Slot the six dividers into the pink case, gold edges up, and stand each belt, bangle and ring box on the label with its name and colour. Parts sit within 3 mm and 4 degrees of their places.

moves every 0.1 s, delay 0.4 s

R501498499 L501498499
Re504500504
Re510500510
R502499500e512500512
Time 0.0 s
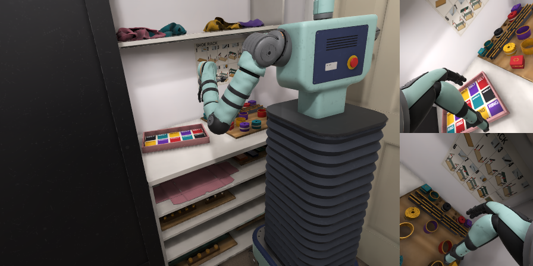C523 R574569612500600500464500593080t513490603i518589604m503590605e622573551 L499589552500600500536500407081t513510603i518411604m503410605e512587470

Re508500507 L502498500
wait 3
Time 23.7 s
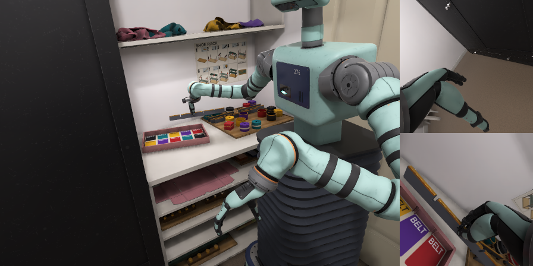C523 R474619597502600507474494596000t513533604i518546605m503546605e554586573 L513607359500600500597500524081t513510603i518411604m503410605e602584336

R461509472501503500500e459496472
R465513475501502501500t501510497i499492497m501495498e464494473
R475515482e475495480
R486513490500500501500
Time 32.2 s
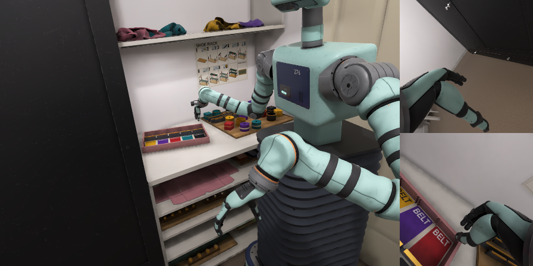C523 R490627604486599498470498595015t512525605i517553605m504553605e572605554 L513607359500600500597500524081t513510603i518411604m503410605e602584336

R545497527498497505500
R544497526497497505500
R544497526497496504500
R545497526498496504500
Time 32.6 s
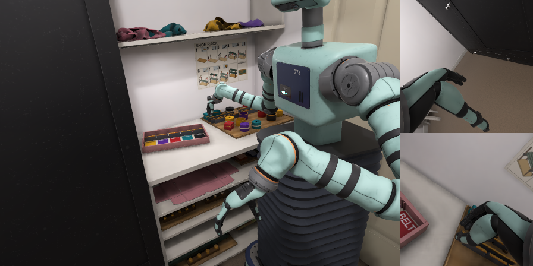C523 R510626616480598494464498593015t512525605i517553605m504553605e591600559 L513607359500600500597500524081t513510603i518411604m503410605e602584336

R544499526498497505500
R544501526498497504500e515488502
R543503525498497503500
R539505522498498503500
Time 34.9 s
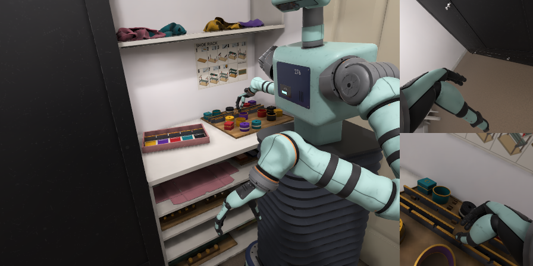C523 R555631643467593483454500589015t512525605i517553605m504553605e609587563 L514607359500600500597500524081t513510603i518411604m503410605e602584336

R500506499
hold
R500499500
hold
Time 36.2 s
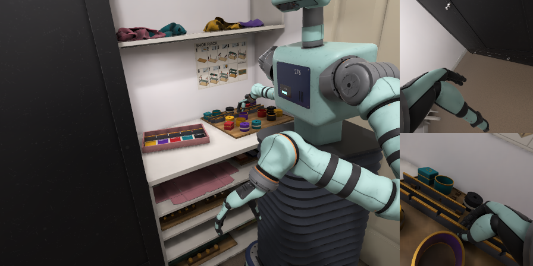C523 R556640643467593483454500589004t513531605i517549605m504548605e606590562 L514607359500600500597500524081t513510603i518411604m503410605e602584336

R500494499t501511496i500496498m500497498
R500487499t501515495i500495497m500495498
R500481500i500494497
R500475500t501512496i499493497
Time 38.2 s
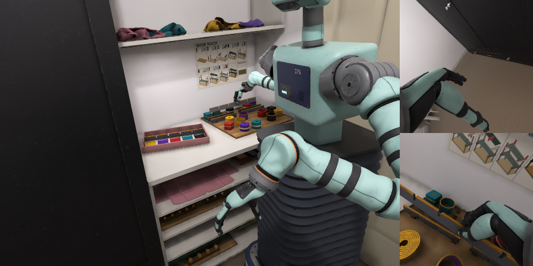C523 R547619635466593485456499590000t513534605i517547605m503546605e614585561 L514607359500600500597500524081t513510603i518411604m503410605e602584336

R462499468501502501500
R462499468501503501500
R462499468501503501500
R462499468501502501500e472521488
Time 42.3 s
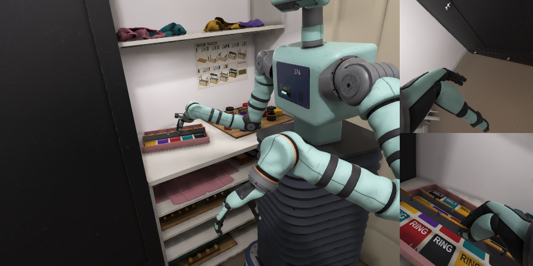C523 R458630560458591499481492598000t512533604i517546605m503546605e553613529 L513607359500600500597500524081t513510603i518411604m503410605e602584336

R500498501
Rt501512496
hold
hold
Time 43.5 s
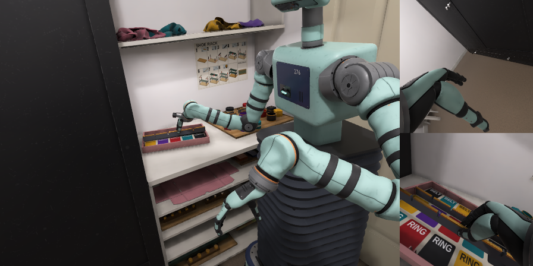C523 R458630560462592499484494599000t512533605i518546605m503546605e550612527 L513607359500600500597500524081t513510603i518411604m503410605e602584336

R501488500
R501488501
R501489501
R501490500
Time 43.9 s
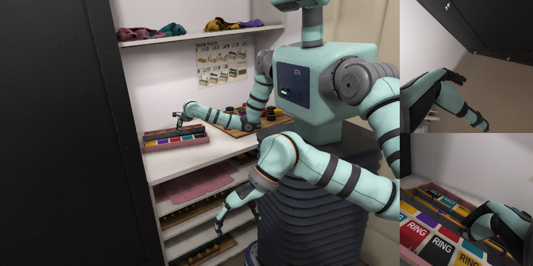C523 R458628560462592499484494599000t512533605i518546605m503546605e550612527 L513607359500600500597500524081t513510603i518411604m503410605e602584336

R501493500
hold
hold
hold
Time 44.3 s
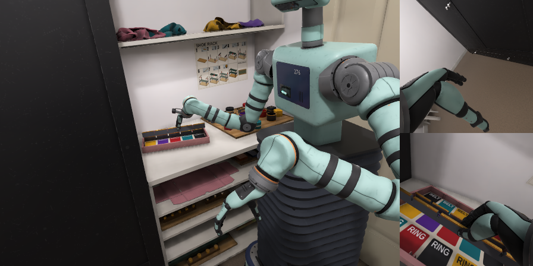C523 R459623560462592499484494599000t512533605i518546605m503546605e548612526 L513607359500600500597500524081t513510603i518411604m503410605e602584336

R505498494e506501506
R511498486500499501500e513503508
R517499479e519504505
R522500472500499501500e523504504
R525503466501498501500e526504506
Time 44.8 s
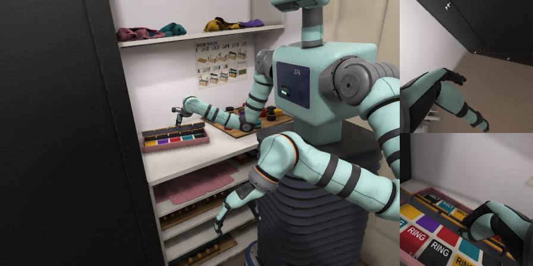C523 R459623560462592499484494599000t512533605i518546605m503546605e549612527 L513607359500600500597500524081t513510603i518411604m503410605e602584336

R527507463e526503508
R526513465500499500500e525502505
R523518469e523501503
R516518479499499500500e516501502
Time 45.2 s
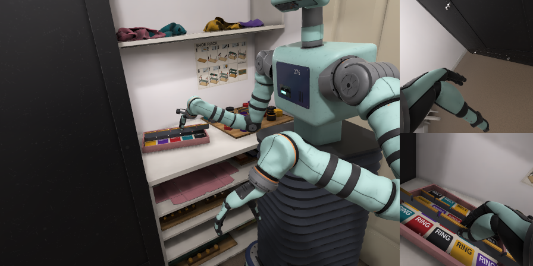C523 R467623549460592499482493598000t512533605i518546605m503546605e559614529 L513607359500600500597500524081t513510603i518411604m503410605e602584336

R509515489e510501501
R504509495
hold
hold
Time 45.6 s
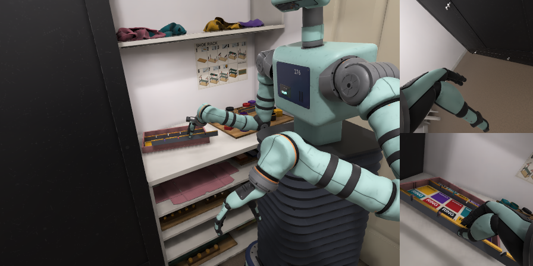C523 R477630535459591500481492598000t512533605i518546605m503546605e569614531 L513607359500600500597500524081t513510603i518411604m503410605e602584336

hold
R501506502499500500500
R501513502
R501512502
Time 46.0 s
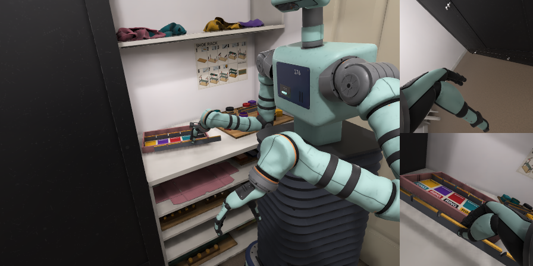C523 R478633532460592499480492598000t512533605i518546605m503546605e570615531 L513607359500600500597500524081t513510603i518411604m503410605e602584336

R501509501
R501508500
R501506500
R501503501
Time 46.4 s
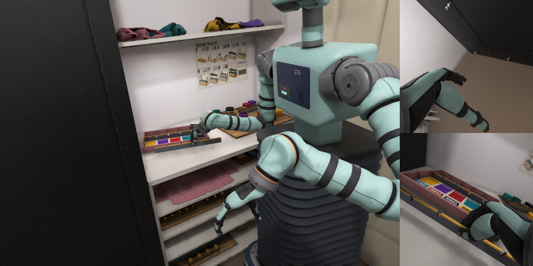C523 R479637533460592498480493598000t512533605i518546605m503546605e571614532 L513607359500600500597500524081t513510603i518411604m503410605e602584336

hold
hold
hold
R500499500t501506498i500496498m500498499
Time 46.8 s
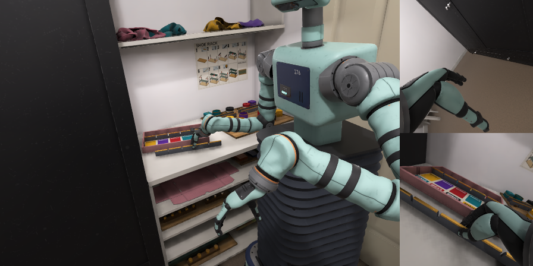C523 R479641533460592498480493598000t512533605i518546605m503546605e572614533 L513607359500600500597500524081t513510603i518411604m503410605e602584336

Rt501500500i500499500m500499500
Rt500499500i500501500m500501500
R501499500t500499500i500502500m500502500
Rt499498500i500502500m500503500
Rt500498500i500503500m500503500
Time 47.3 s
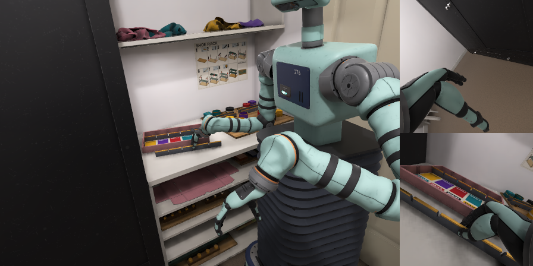C523 R479641533460592498480493598001t512533605i518546605m503546605e571614533 L513607359500600500597500524081t513510603i518411604m503410605e602584336

Rt500492500i500508500m500508500
R500498501i500507500
R500491501i500505500
R500483500e497500499
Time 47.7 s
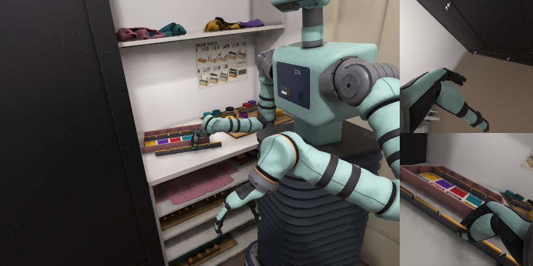C523 R479641533460592498480493598005t512531605i518549605m503548606e572614533 L513607359500600500597500524081t513510603i518411604m503410605e602584336

R499474500499501498500e490501493
R496470501499501495500e481501490
R490480500499501491500e471500490
R486492500499501487500e465498490
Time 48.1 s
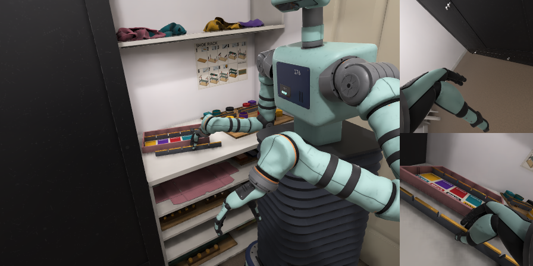C523 R478639533460592498480493598019t512524605i518555605m503555606e571614532 L513607359500600500597500524081t513510603i518411604m503410605e602584336

R488498500499501489500e471497492
R492499501499501492500e481497495
R497499501
hold
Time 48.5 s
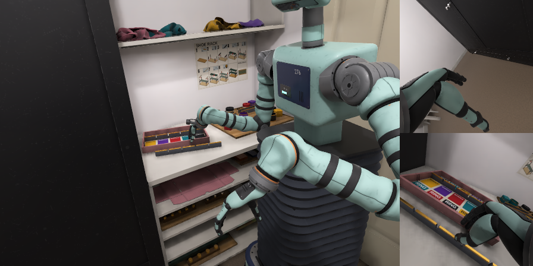C523 R475630533470595497481497598020t513523605i518556605m503556606e559614528 L514607359500600500597500524081t513510603i518411604m503410605e602584336

hold
hold
R500506500500501500500
R501514499499502500500
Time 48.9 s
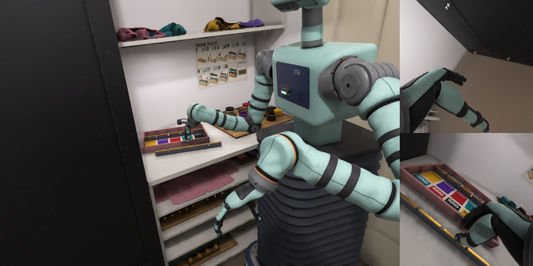C523 R473630533480598497482500598020t513523605i518556605m503556606e554613526 L513607359500600500597500524081t513510603i518411604m503410605e602584336

R501519500499502500500
R501519500500501500500
R501516501
R501511501e502499508
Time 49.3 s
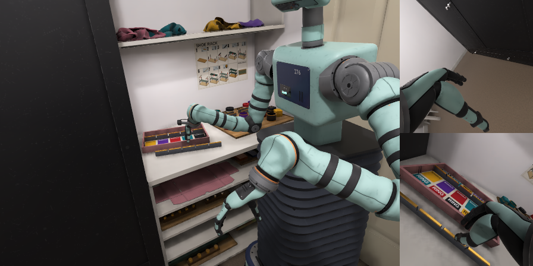C523 R473632532480598497483500599020t513523605i518556605m503556606e555614526 L513607359500600500597500524081t513510603i518411604m503410605e602584336

R501505500
hold
hold
hold
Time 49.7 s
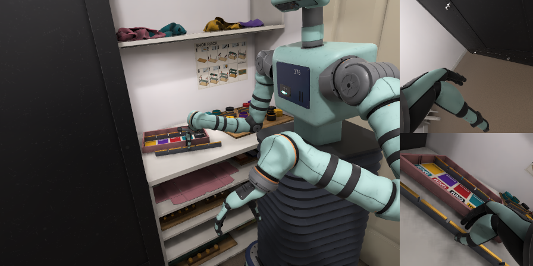C523 R473640532480598497485500599020t513523605i518556605m503556606e556613529 L513607359500600500597500524081t513510603i518411604m503410605e602584336

Rt500507500i500495500m500494500
R501499501
Rt500507500i500495500m500494500
Rt500507500i500495500m500494500
Rt500506500i500495500m500494500
Rt500506499i500495500m500494499
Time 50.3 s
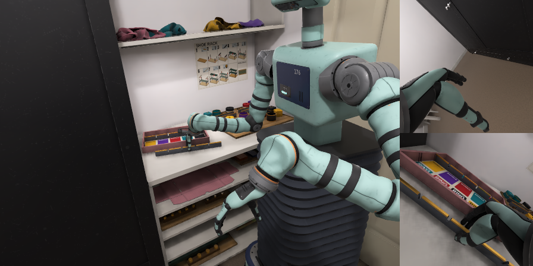C523 R473641532480598497485500599015t513526605i518554605m503553606e556613529 L513607359500600500597500524081t513510603i518411604m503410605e602584336

Rt500502499i500494500m500499499
Rt500505499i500498500m500497499
R501494500t501509497i500497498m501496498
R501486501t501514496i499495497m501495498
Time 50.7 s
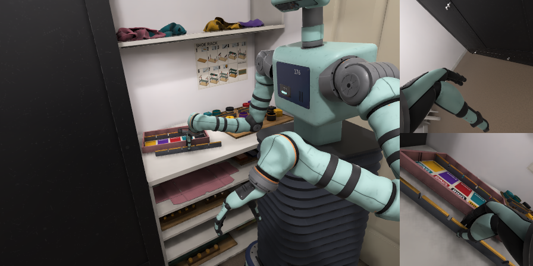C523 R473641532480598497485500599002t513532605i518548606m503547606e556613529 L513607359500600500597500524081t513510603i518411604m503410605e602584336

R501476501t501515495i499493497m501495498
R500466501i499492497
R495465508m500494497e485498494
R485472522e478493509
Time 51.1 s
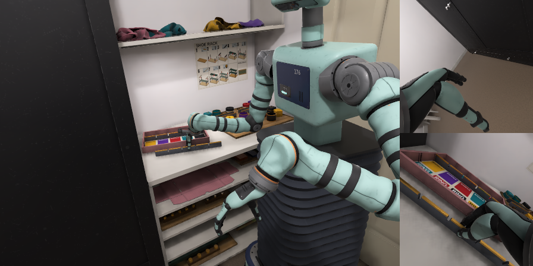C523 R473640532480598497485500599001t513533605i518547606m503546606e556614528 L513607359500600500597500524081t513510603i518411604m503410605e602584336

R476482534500499500500
R472492539
R472501540500499501500
R474508538e486483534
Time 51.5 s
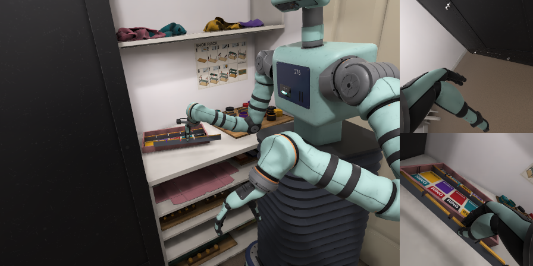C523 R471626535480598496484500599000t513534605i517547606m504546606e550612527 L514607358500600500597500524081t513510603i518411604m503410605e602584336

R479511532
R486511523
R493508512
hold
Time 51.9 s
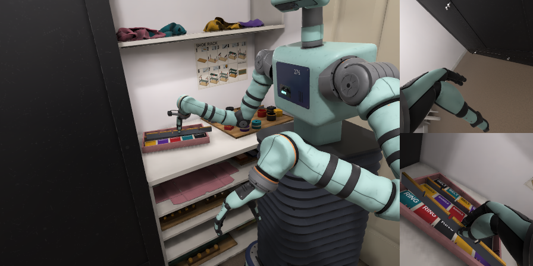C523 R458625551480598496483501599000t513534605i517547606m503546606e541606539 L513607359500600500597500524081t513510603i518411604m503410605e602584336

R501499501
hold
hold
R501500499502497500500
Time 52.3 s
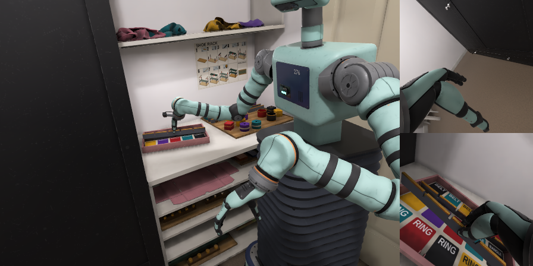C523 R452629560480598496483500599000t513534605i517547606m503546606e539603544 L513607359500600500597500524081t513510603i518411604m503410605e602584336

R502500498504494500500
R502500498505494501500
R502500498504495501500
hold
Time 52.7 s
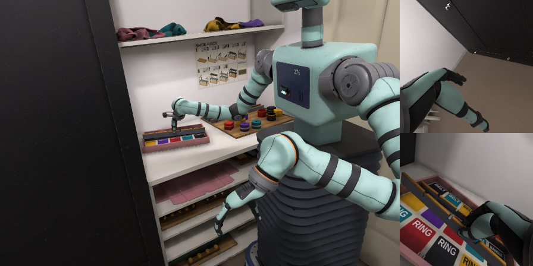C523 R452629560479598497482500598000t513534605i517547606m503546606e539603544 L513607359500600500597500524081t513510603i518411604m503410605e602584336

R501499500500499500500
hold
hold
R501501500
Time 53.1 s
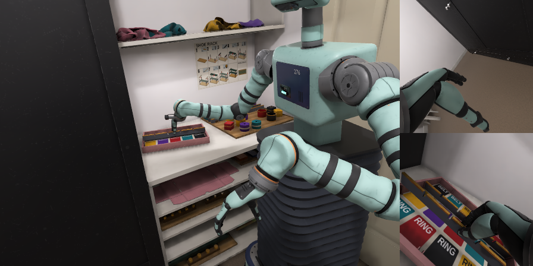C523 R453630559479598501474493596000t513534605i517547606m503546606e542603547 L513607359500600500597500524081t513510603i518411604m503410605e602584336

R501505500500499501500
R501506500t500513495m500495498
R501505500
R501503500
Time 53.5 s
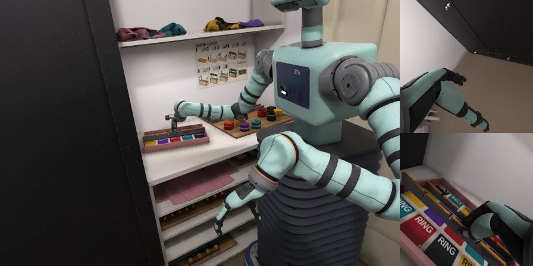C523 R453630559479598501474494596000t513534605i517547606m503546606e542603547 L513607359500600500597500524081t513510603i518411604m503410605e602584336

hold
hold
hold
hold
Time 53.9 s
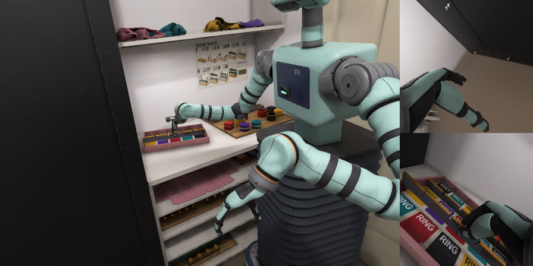C523 R453633559478598501473493596000t513534605i517547606m503546606e543603547 L513607359500600500597500524081t513510603i518411604m503410605e602584336

R502500500
R502504500
R501508500
R500509500e499498503
R500508500
R501504501
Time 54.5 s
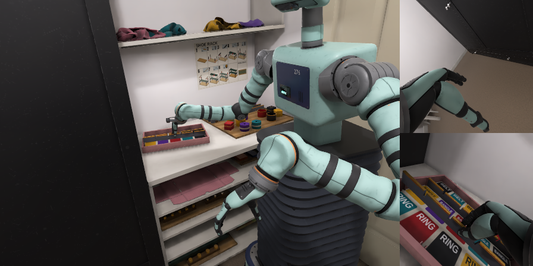C523 R453634559478598501473493596000t513534605i517547606m503546606e543603547 L513607359500600500597500524081t513510603i518411604m503410605e602584336

hold
hold
R501499500t500509497i500493498m501497499
R500500500t500503499i500498499m500499499
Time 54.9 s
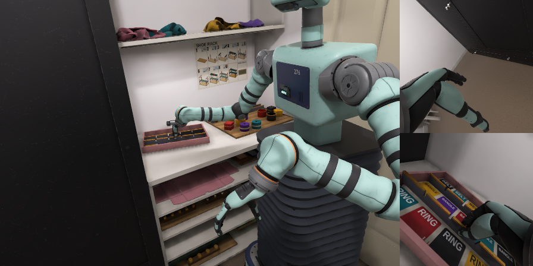C523 R453638559478598501473493596000t513534605i517547606m503546606e543603548 L513607359500600500597500524081t513510603i518411604m503410605e602584336

Rt500499500i500501500m500501500
R501499500t500499500
Rt500498500i500502500m500502500
Rt500498500i500503500m500503500
Rt500494500i500506500m500505500
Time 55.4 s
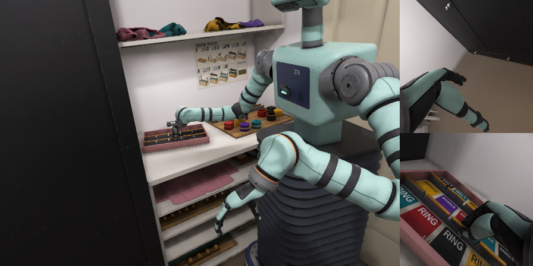C523 R453639559478598501473493596001t513533605i518547606m503546606e543603548 L513607359500600500597500524081t513510603i518411604m503410605e602584336

R501497500t500493500m500506500
R501490500t500495499i500502499m500504499
R502482501
R507474507500500499500i500499500
R515471515500499498500
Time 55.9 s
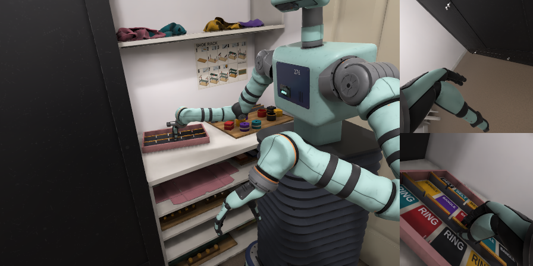C523 R453639559478598501473493596010t513529605i517552606m503551606e543603548 L513607359500600500597500524081t513510603i518411604m503410605e602584336

R524478524500498498500e518497518
R532488532500497497500e528495525
R536494536500497497500e533493525
R536498536500497496500e534491524
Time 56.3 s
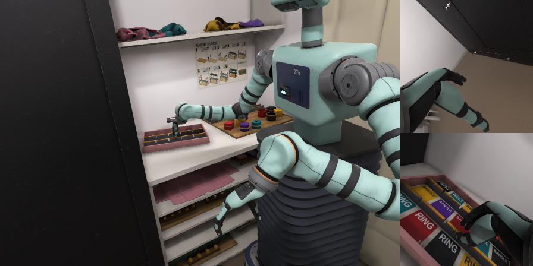C523 R455631561479598500473494596015t513525604i517553605m503553605e545603549 L513607359500600500597500524081t513510603i518411604m503410605e602584336

R536499536500497496500
R536499536500497496500
R535498535500497497500
R536499535501497497500
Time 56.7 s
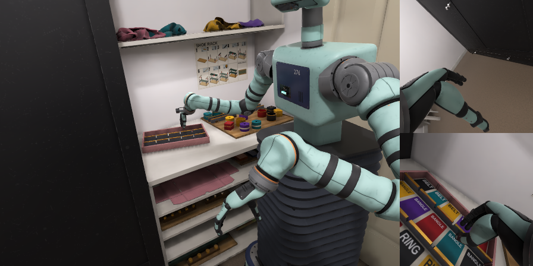C523 R469626575483599500468495595015t513525604i517553606m503554605e559600561 L513607359500600500597500524081t513510603i518411604m503410605e602584336

R536499536501497496500e533481517
R536498536500497496500e532479516
R536499535500497497500
R536499535501497497500
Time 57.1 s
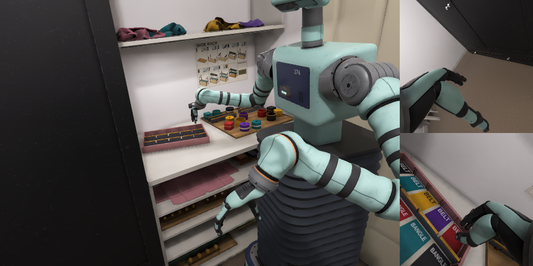C523 R485626591488599499463497593015t513525604i517553606m503554605e575594569 L513607359500600500597500524081t513510603i518411604m503410605e602584336

R536500535501497496500
R536501535501497496500
R534503534501497497500
R531505531500498498500
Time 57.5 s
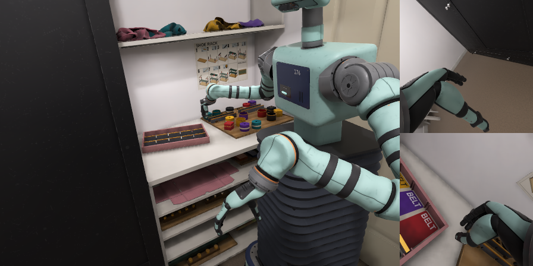C523 R501626608494600499458499591015t513525604i517553606m503554605e589585574 L513607359500600500597500524081t513510603i518411604m503410605e601584336

R525506524500499499500
R517506515
R508503507
R502500502501500500500
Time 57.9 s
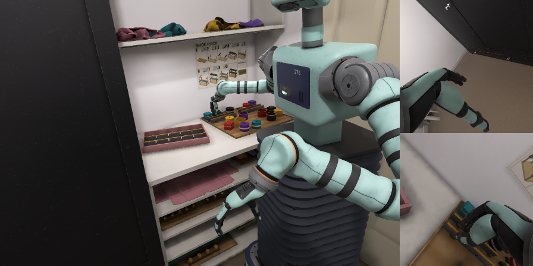C523 R516628623499600499454500589015t513525604i517553606m503554605e598578576 L513607359500600500597500524081t513510603i518411604m503410605e602584336

hold
hold
hold
hold
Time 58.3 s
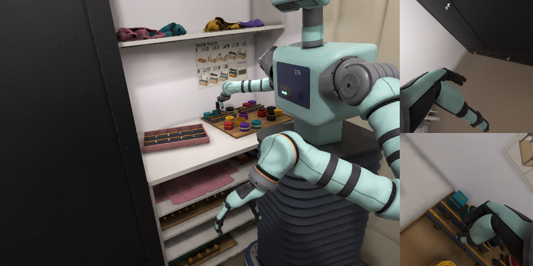C523 R522630629500600499453500588015t513525604i517553606m503554605e600578576 L514607359500600500597500524081t513510603i518411604m503410605e602584336

R500498499
R500498498
hold
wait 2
R501505499500499500500
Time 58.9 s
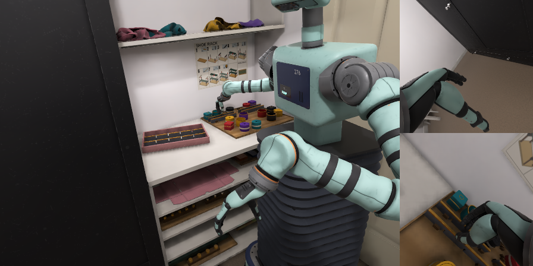C523 R522630629500600500453500588015t513525604i517553606m503554605e600578576 L513607359500600500597500524081t513510603i518411604m503410605e601584336

R501511499
R501514499
R501514499
R501511500
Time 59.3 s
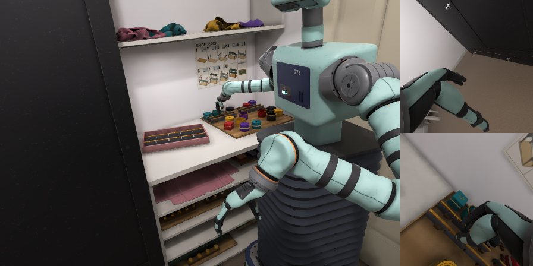C523 R522631629500600500453500588015t513525604i517553606m503554605e600578575 L513607359500600500597500524081t513510603i518411604m503410605e601584336

R501507500
R501503499
hold
hold
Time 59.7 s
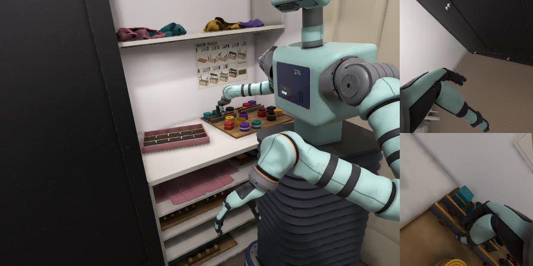C523 R522638629500600500453500588015t513525604i517553606m503554605e598581574 L513607359500600500597500524081t513510603i518411604m503410605e601584336

R500499501t500502500i500496500m501498500
R499500503t500505500i500494500m501495500
Ri500494500
Rt500504500i500494499m500495500
Rt500504500i500494499m500495500
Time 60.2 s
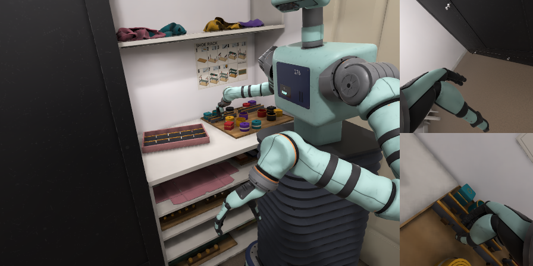C523 R522639629500600500453500588015t513525604i517553606m503554605e598582574 L513607359500600500597500524081t513510603i518411604m503410605e601584336

Rt500504500i500495500m500495500
Rt500499500i501500500m500495500
R501497500t500502499i500498499m500500499
R501490499t501507498i499495498m500499499
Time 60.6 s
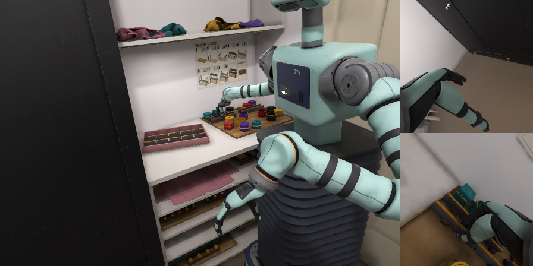C523 R522639629500600500453500588004t513530604i517546605m504548605e597582574 L513607359500600500597500524081t513510603i518411604m503410605e601584336

R500480499t501513496i499494497
R499467499t501514495i499495497m500498499
R496459496500498500500t502515495i500493497m500496498
R484466485500492499500
